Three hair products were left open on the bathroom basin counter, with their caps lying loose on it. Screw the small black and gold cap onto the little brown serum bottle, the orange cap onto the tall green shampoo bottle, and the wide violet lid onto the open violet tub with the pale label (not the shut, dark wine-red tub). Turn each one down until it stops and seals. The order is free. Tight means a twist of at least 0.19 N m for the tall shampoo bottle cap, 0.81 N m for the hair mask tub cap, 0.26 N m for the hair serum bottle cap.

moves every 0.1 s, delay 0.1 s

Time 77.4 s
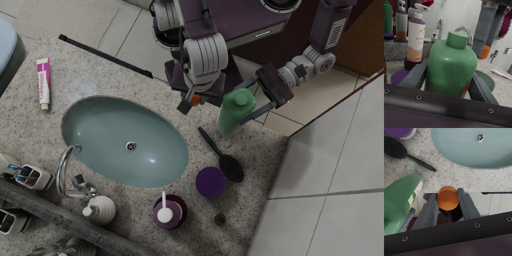C576 R503684317493600505402492516037e490618375 L527692311414511449449500586067e580631380

R539458491497486497500
R542465494497485496500
R543474498498485495500
R539484502499486495500
R529498505500489497500
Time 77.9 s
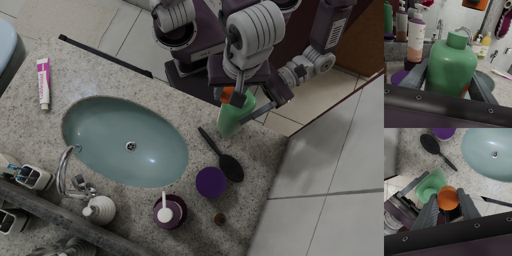C576 R523663313497600499401497490037e499622364 L527692311414511449449500586067e580631380

R518510507501492498500
R508514505501496499500
R503512503
R501506502
R500501502500500500500
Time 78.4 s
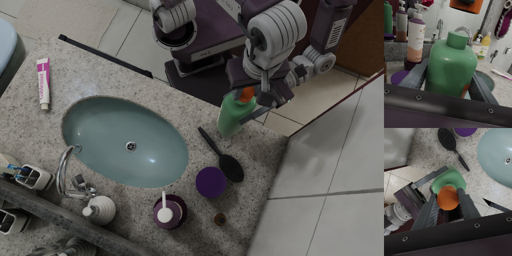C576 R532667314500600500403500478037e501623365 L527692311414511449449500586067e580631380

hold
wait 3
R499499502
hold
hold
hold
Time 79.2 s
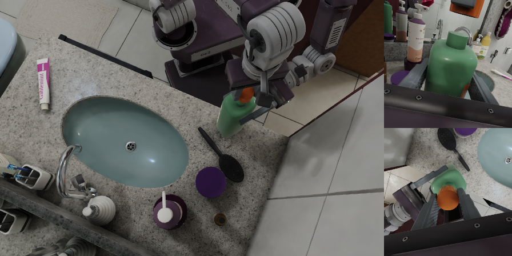C576 R532667314500600500403500478037e501622365 L527692311414511449449500586067e580631380

R499505502
R498510501
R498510501
R499508502
R500507502
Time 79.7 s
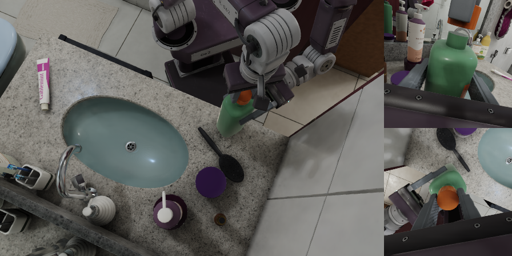C576 R531671314500600500403500478037e500622366 L527692311414511449449500586067e580631380

R500505502
R500504502
R500504502
R500502502
hold
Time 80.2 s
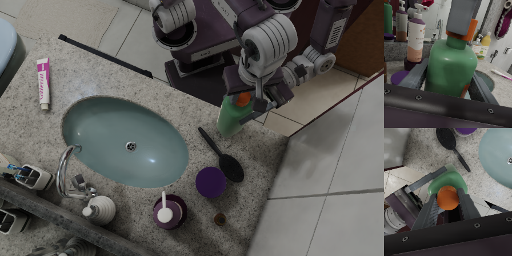C576 R531674314500600500403500478037e499621367 L527692311414511449449500586067e580631380

hold
R500502501
R500506501
R500506502
R499504502500502500500
R500502502500513500500
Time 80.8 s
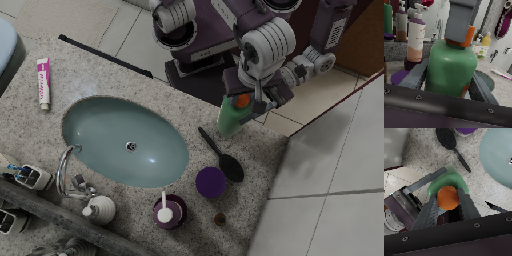C576 R531677314500600500403500478037e499621368 L527692311414511449449500586067e580631380

R500500502500527500500
R500500502500541500500
R500500502500550500500
R500500502500554500500
R500500502500555500500
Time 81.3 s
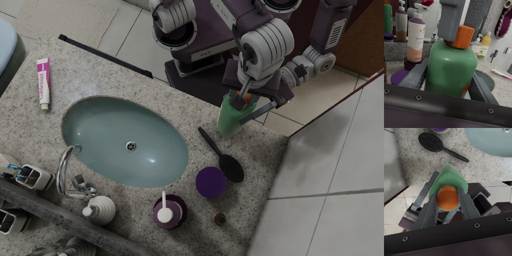C576 R531677314500600500406500534037e498621368 L527692311414511450449500586067e580631380

R500500502500555500500
R500500501500555500500
R500500501500555500500
R500500501500555500500
R500500502500555500500
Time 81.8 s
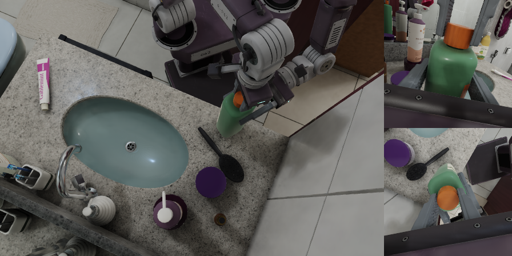C576 R531677314500600500481500598037e499621368 L527692311414511449449500586067e580631380

R500500502500555500500
R500500502500555500500
R499500501500555500500
R499500501500555500500
R499500501500555500500
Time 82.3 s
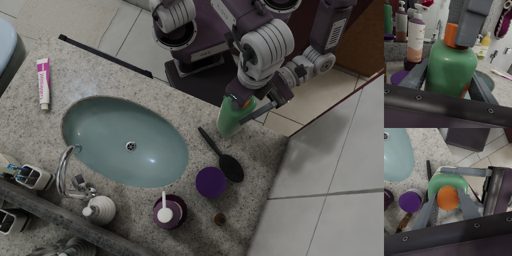C576 R531677314501600500581500559037e498621368 L527692311414511450449500586067e580631380

R499500502500555501500
R499500502500555501500
R500500502500555500500
R499500502500555500500
R499500502500555500500
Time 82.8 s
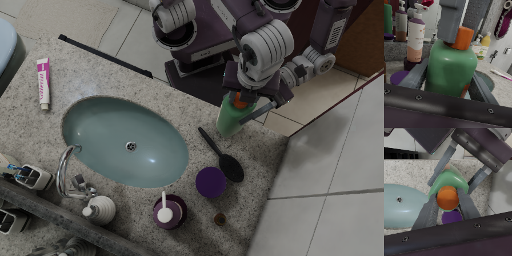C576 R531678314500600500592500461037e498621368 L527692311414511450449500586067e580631380

R499500502500555500500
R500500502500555500500
R500500502500555500500
R500500502500552500500
R500500502500548500500
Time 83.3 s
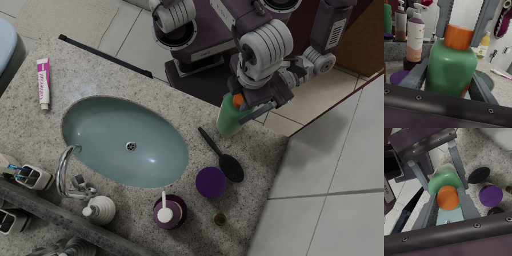C576 R531678314500600500525500403037e498621368 L527692312414511450450500587067e581631379

R500499501500541500500
R499499501500533500500
R497499502500520501500
hold
hold
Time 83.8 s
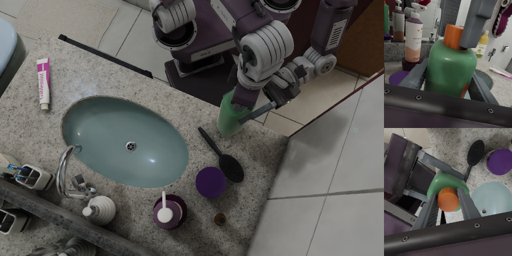C576 R531678314500600500464501407037e499621368 L527692312413511452452501587067e581631379

hold
R499500502499503500529
hold
hold
R499499502
L500497502500499501500
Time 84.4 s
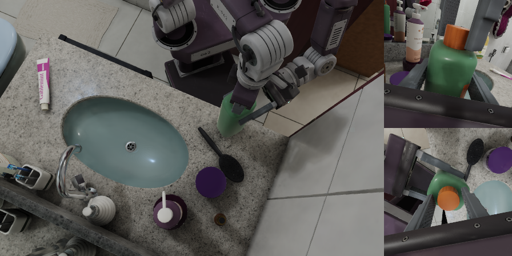C576 R531678314500600500462500408066e498621368 L527692311414511449449500586067e580631380

hold
R501498501499498497500
R502495501498493492500
R502494502496492485500
R503496502493494478500
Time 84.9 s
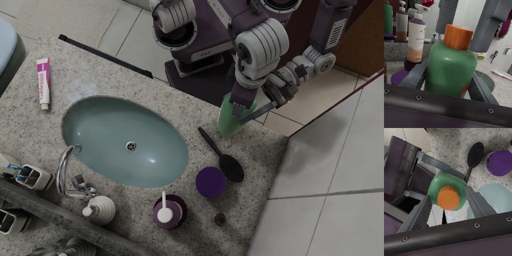C576 R532677314505600499465501406066e497620370 L527692311414511449449500586067e580631380

R503499503492497473500
R503500503492498472500
R502500502492500473500
R501500501492501476500
R500499500493501481500
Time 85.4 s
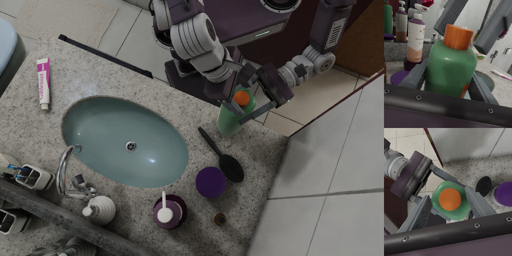C576 R533677315551585487472502404066e487617386 L527692311414511449449500586067e580631380

R500497499494501486500
R500497500496501491460
hold
hold
R500499502
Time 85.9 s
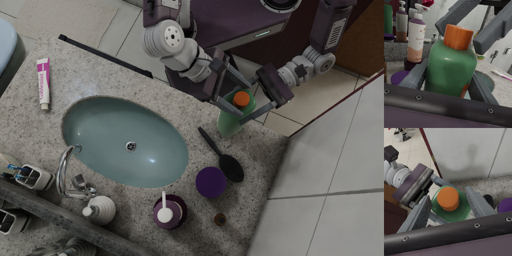C576 R533677314569570479470500405057e486617391 L527692311414511449449500586067e580631379

hold
hold
L500498502500500500537
hold
hold
R500496501499500499500
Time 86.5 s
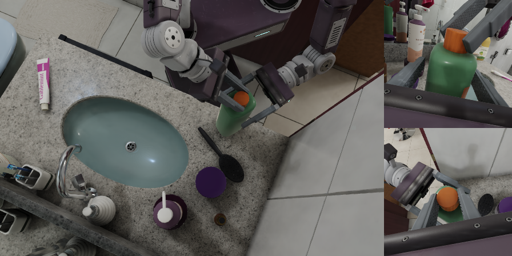C576 R533678314568570479470501404037e486617391 L527691311415510449449500586102e580631380

R500495502
hold
R500496502 L500499502
hold
hold
hold
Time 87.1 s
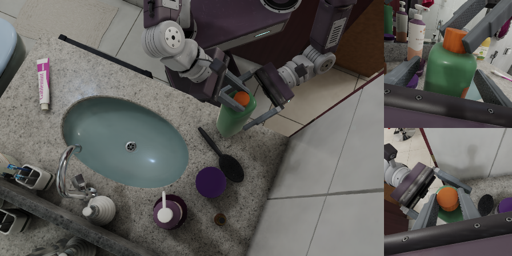C576 R533677313568570479470500404037e486617391 L527692311414511449449500586104e580630380

L508498506
L517497511
L527496517
R499496502 L534496522499501499500
R495493498500502500500 L537498528496504491500
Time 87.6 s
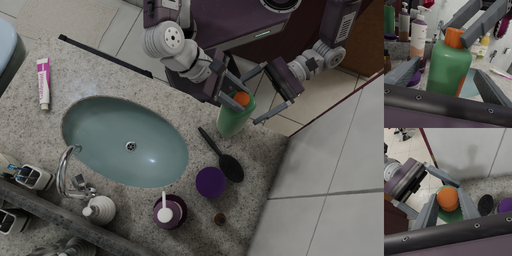C576 R533677313569570479470500404037e486617391 L538690317414511449449501586104e586629384

R489490493500504500500 L536502532492508482500
R480487487499506499500 L527507530488513474500
R473485481499509499500 L517512526485517469500
R465482476499511500500 L511513522484519467500
R459483473499513500500 L510513520484521467500
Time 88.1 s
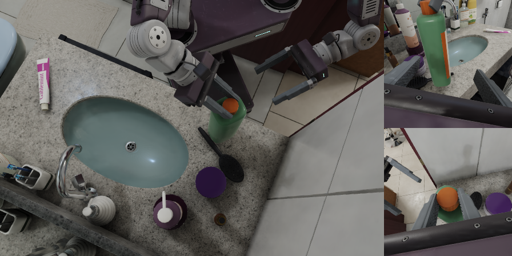C576 R523672306566570472460501408037e486617389 L551694331415537462475535590104e588624395

R456485471499515500500 L511512520485523468500
R455487471499515500500 L512511520486524470500
R454487471499516500500 L512509519487524473500
R454487471500517500500 L512508518489523476500
R454487471499517500500 L511506516491521479500
